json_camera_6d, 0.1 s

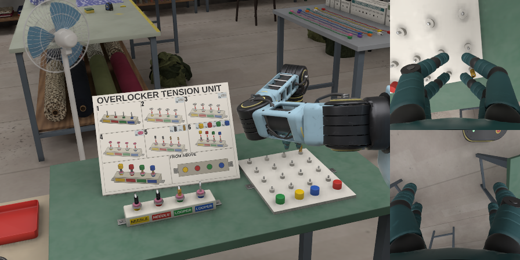R 855 -81 1222, 5 90 42, -100 4 5, 112, tips 19 -66 131, 19 66 131, -19 66 131, -19 -66 131. L 306 39 1516, 6 91 41, -1 -41 91, 18, tips 19 17 131, 19 -17 131, -19 -16 131, -19 17 131. Base. Camera 770, -5 -90 -42
{"right": {"position": [0.855, -0.081, 1.222], "rotation": [-0.027, 0.424, -0.905, -0.998, 0.038, 0.047], "gripper": 0.112, "thumb": [0.019, -0.066, 0.131], "index": [0.019, 0.066, 0.131], "middle": [-0.019, 0.066, 0.131], "ring": [-0.019, -0.066, 0.131]}, "left": {"position": [0.306, 0.039, 1.516], "rotation": [-0.998, 0.054, 0.016, -0.007, -0.410, 0.912], "gripper": 0.018, "thumb": [0.019, 0.017, 0.131], "index": [0.019, -0.017, 0.131], "middle": [-0.019, -0.016, 0.131], "ring": [-0.019, 0.017, 0.131]}, "base": [0.000, 0.000, 0.000]}

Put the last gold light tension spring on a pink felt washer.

{"right": {"position": [0.855, -0.081, 1.221], "rotation": [-0.027, 0.424, -0.905, -0.998, 0.037, 0.047], "gripper": 0.112, "thumb": [0.019, -0.066, 0.131], "index": [0.019, 0.066, 0.131], "middle": [-0.019, 0.066, 0.131], "ring": [-0.019, -0.066, 0.131]}, "left": {"position": [0.350, 0.031, 1.546], "rotation": [-0.998, 0.034, 0.050, 0.031, -0.422, 0.906], "gripper": 0.018, "thumb": [0.019, 0.017, 0.130], "index": [0.019, -0.017, 0.131], "middle": [-0.019, -0.016, 0.130], "ring": [-0.019, 0.016, 0.131]}, "base": [0.000, 0.000, 0.000]}
